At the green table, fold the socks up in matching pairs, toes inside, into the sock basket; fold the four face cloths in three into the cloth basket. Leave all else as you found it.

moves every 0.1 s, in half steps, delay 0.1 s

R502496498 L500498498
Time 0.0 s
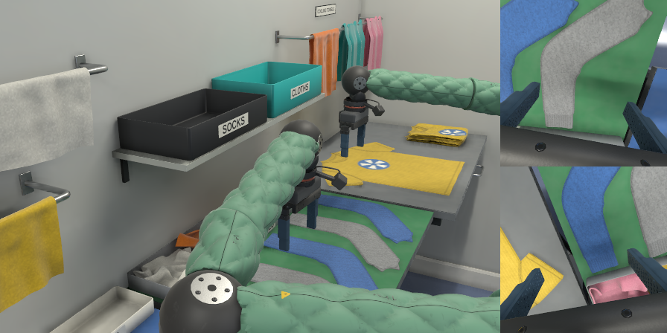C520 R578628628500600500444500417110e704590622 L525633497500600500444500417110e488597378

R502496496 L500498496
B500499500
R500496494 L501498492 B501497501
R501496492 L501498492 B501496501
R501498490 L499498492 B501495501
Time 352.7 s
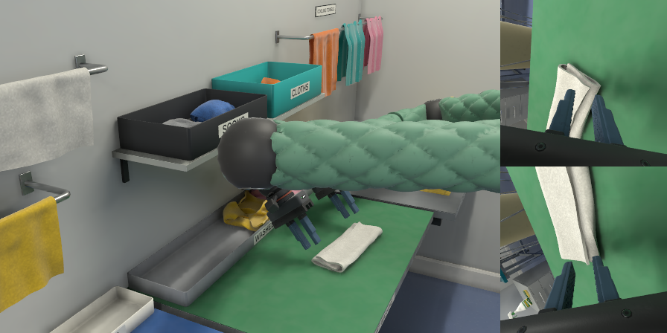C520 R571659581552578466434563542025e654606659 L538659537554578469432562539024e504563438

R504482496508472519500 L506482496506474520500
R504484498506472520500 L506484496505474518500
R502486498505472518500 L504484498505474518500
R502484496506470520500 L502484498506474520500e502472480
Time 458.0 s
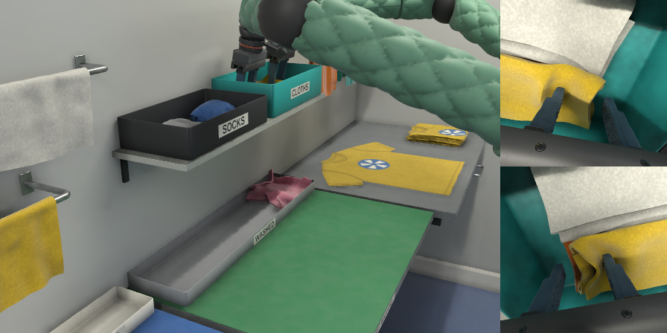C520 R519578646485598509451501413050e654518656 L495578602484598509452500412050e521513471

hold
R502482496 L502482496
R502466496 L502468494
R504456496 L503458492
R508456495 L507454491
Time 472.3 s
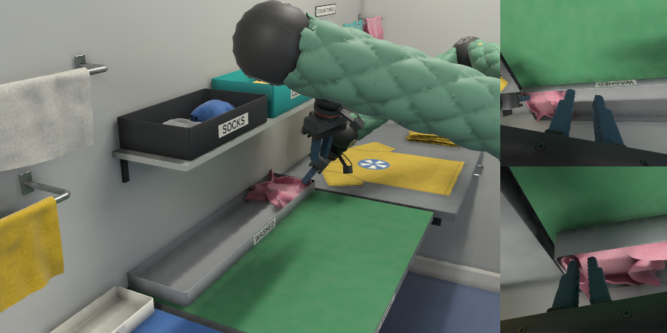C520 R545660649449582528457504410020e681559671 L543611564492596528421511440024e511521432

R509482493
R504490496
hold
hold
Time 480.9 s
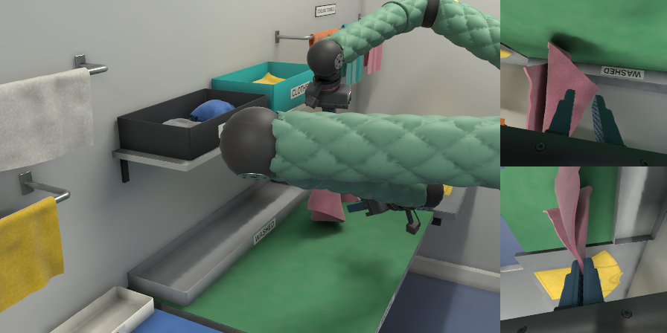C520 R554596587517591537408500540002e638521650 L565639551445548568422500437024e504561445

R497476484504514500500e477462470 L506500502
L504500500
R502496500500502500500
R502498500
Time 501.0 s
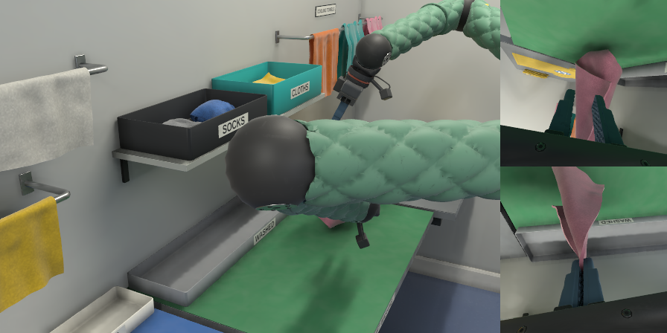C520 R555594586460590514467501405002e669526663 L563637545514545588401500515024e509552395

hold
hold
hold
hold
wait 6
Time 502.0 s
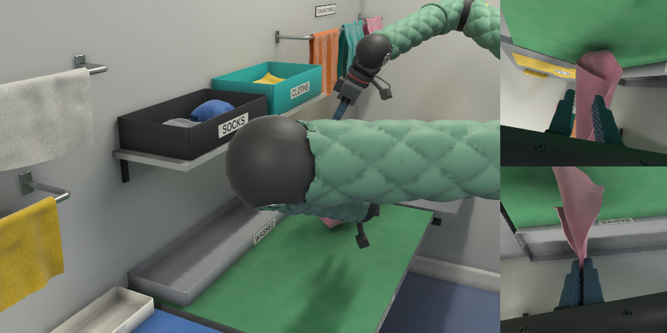C520 R555594586460590514467501405002e669526663 L563637545514545588401500515024e509552395

hold
hold
hold
hold
L491500507502512500500
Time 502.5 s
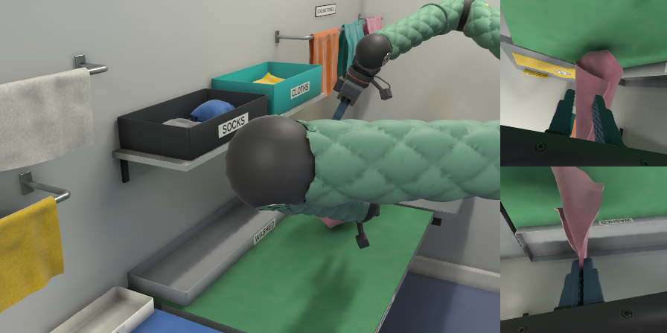C520 R555594586460590514467501405002e669526663 L563637545514545588401500515024e509552395

L479502516506522500500
L471502518506528498500
R500498498 L471502516506530498500
L471502516506528498500
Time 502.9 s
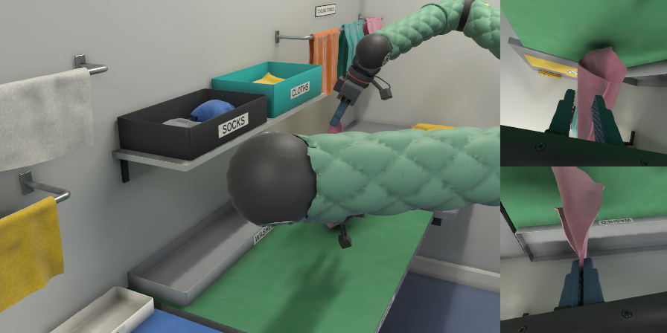C520 R555594586460590514467501405002e669526663 L558637548528542586405500531024e509557393

L471504516506528498500
L475504518506528498500
L476504520506530500500
L480504526506530498500
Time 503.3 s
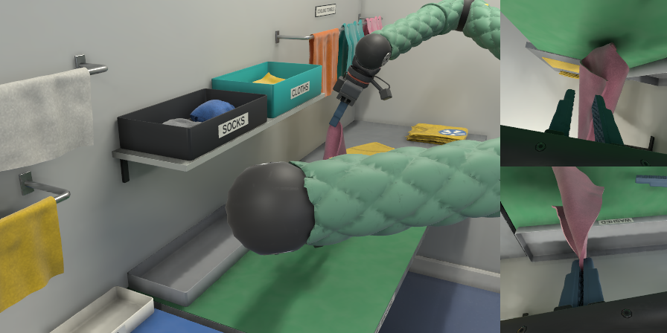C520 R555594586460590515467501405002e669526663 L552639552546538580413500550024e509566393

L485504531506530496500
L491506537506532496500
L493506537506532496500
L495506537504528498500
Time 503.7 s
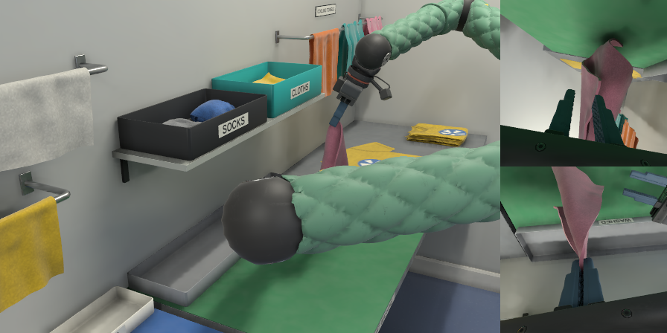C520 R555594586460590515467501405002e669526663 L549640559564534569427500568024e507574402

L497506534504524498500
L504506530504518498500
L514508521502510498500
L522506518
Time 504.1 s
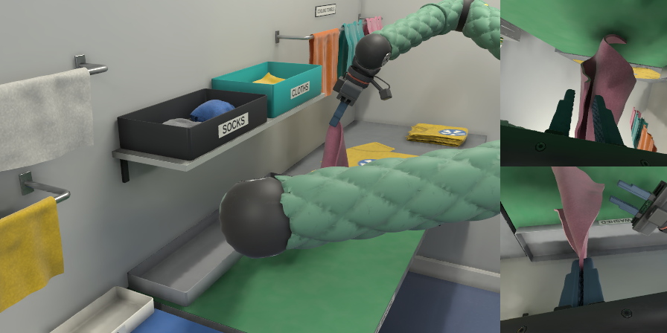C520 R555594586460590514467501405002e669526663 L549643566575531558439499579024e505579414

L523506516
L525508516
L525508516
L523506516
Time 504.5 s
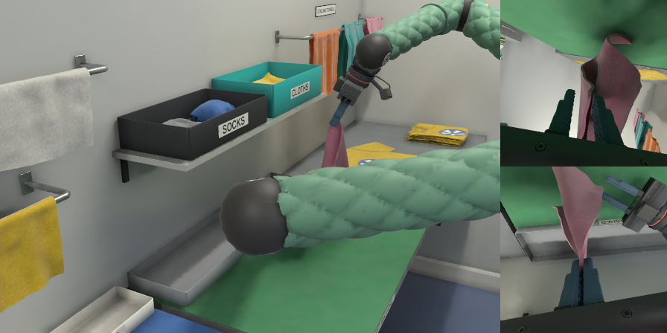C520 R555594586460590514467501405002e669526663 L554644570576531558440499580024e505581419

L523506514
L515504509
hold
hold
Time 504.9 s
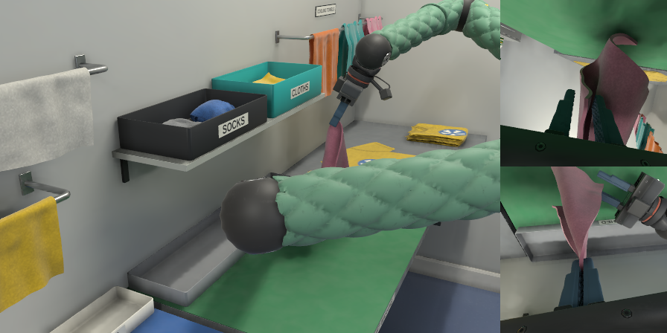C520 R555594586460590514467501405002e669526663 L557646573576531558439500580024e505583423

hold
hold
hold
hold
hold
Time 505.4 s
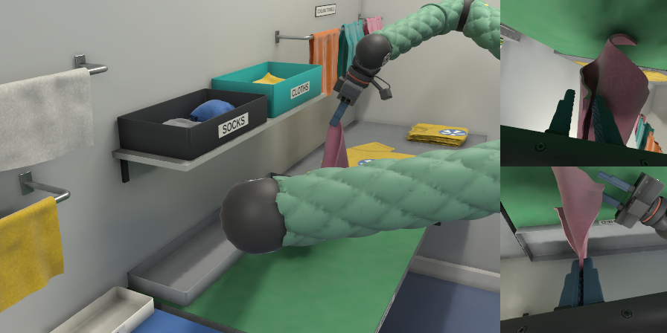C520 R555594586460590514467501405002e669526663 L557646572576531558439499580024e505583423

hold
hold
hold
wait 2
L502496498500500500494
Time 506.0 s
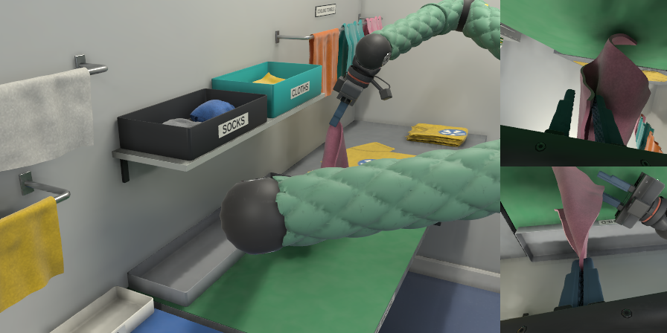C520 R555594586460590514467501405002e669526663 L557646572576531558439499580024e505583423

hold
hold
L502498498500500500494
hold
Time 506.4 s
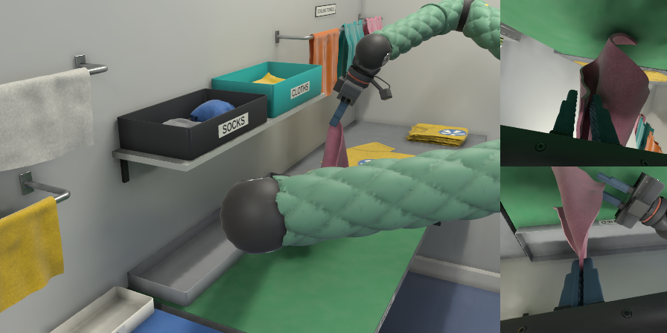C520 R555594586460590514467501405002e669526663 L557646572576531558439500580012e505583423

L502498498500500500496
hold
L500496496500500500497
hold
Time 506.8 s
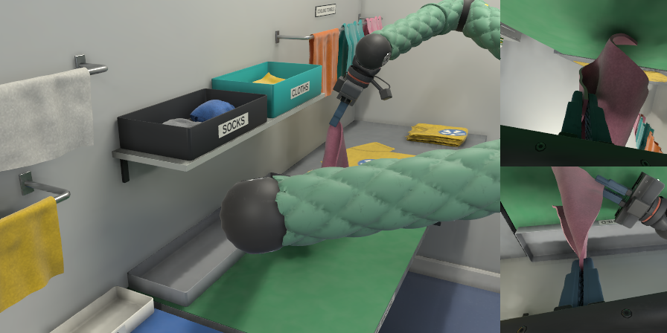C520 R555594586460590514467501405002e669526663 L557646572576531558439500580003e505583423

hold
L502498498
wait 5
R504498498496506498500e492502499 L501492492500488500500
R508500497492512499500 L499488484500478500500
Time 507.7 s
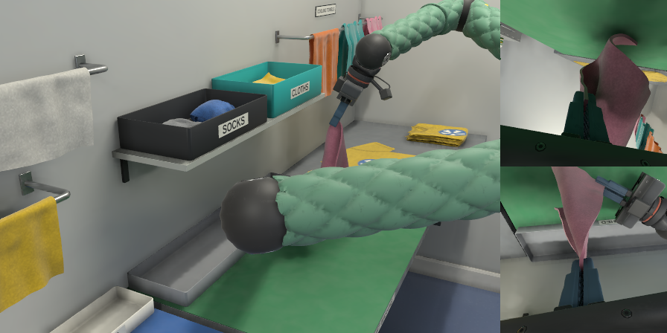C520 R555594586460590514467501405002e669526663 L557646572576531558439500580003e505583423

R508500495490514497500 L498484478502472500500
R507500493490516497500 L498484478502470500500
R508500495490516497500 L498486480500470500500
R508500497490516497500 L498486480500472500500
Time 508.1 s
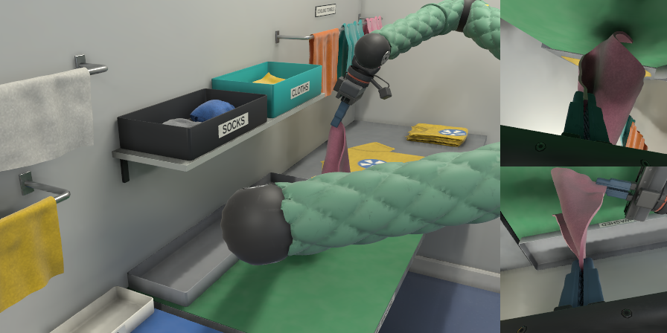C520 R557595586463592512458495409002e669526663 L557644569564531571426499567003e506582413

R508500499488516497500 L498486480500470500500
R508500497488518497500 L498484480500470500500
R512500495488520497500e496504500 L500482480498470502500
R514502495488522497500 L504482478496468502500
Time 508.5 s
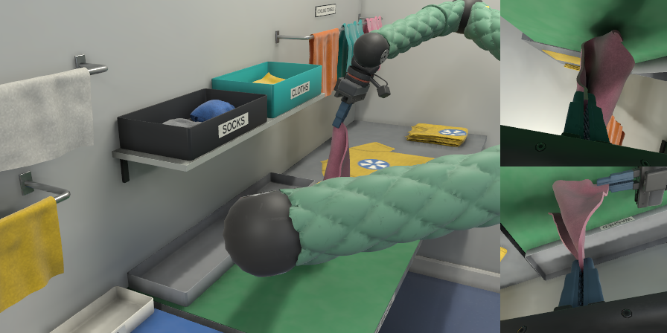C520 R558596586466594509447489416002e670528664 L556641565548531582413500550003e507580403

R516502495486522495500 L504482478494466502500
R516502495486522495500 L504482478494466500500
R514502497486522495500 L504480478494466500500
R516502497484524495500 L504480476494466502500e498464496
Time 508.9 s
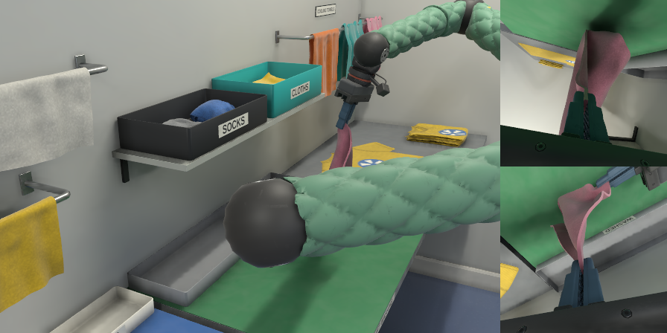C520 R561597585470595504434483427002e672529665 L556638561527534590404500528003e508573399

R516502495484524495500 L504480474492468503500e497456506
R517502493486524495500 L504480474490472503500e497450512
R517504493486524495500 L504478474486478503500e496426520
R519504492483524493500 L504476474480486504500
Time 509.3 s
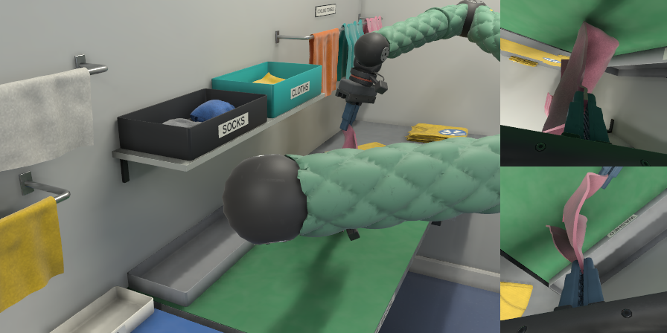C520 R564598584474597498422478441002e674531666 L557634555505539592400500506003e508564398

R521504490483526493500 L506474473474492504500
R523502490483528493500e508504503 L508474473472494502500
R523504490483526493500e508506503 L506474471472496502500
R523504490483526493500 L506474469472496502500
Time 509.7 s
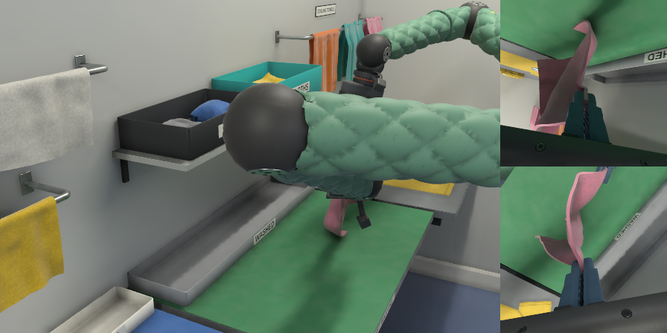C520 R568599583477597492412476460002e677533667 L557630550497553585400498498003e509541405

R521504488485526493500 L506474471472498504500e534370547
R523504488485526493500 L508474471472500504500e538380543
R525504486483526491500 L508472469470506504500e548376544
R529504486483526491500 L512472469470512506500e558366551
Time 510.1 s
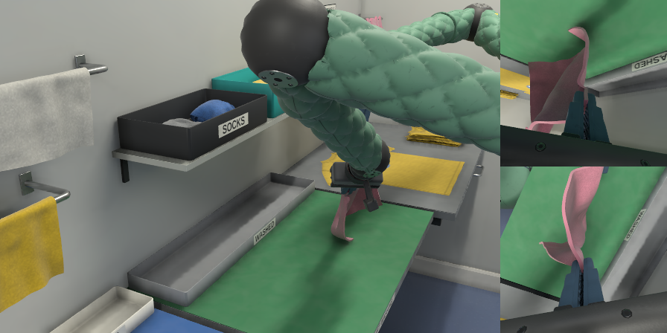C520 R572600581480597485405477480002e681535668 L558625544494568573400495497003e515514412

R531506483483526491500 L513472469470516506500e576354566
R533506483485524491500 L514472471470518506500e593350577
R529504484487522491500 L512472473472518506500e594366575
R525504486487520493500 L508474475474516506500e577402558
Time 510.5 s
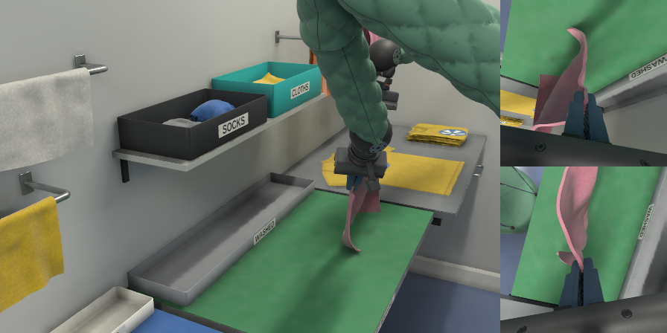C520 R578602578482596477402482500002e686537669 L561620538498582557401491509003e530486422

R523504484487520493500 L508476473476514506500e559432539
R525504482487520493500 L510478473478516504500e547448530
R527504484489520493500 L512480473478516502500e532466519
R531504483489520491500 L520482472476516500500e495504492
